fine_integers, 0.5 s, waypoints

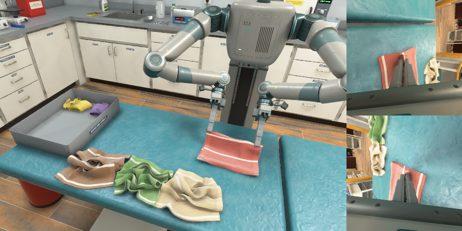R 497 -124 72, 73 0 -68, -68 1 -73, 2. L 520 95 66, 73 -1 -69, 69 -1 73, 5. Base. Camera 1366 -37 724, -79 -25 -56, -32 95 3
49668,-12416,7185,-17341,17434,-7492,250,52012,9450,6555,17472,17337,7458,451,0,0,0

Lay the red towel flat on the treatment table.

47392,-12540,2785,-16876,17534,-7516,114,50052,9642,2755,17612,16976,7885,287,-17,-72,-2
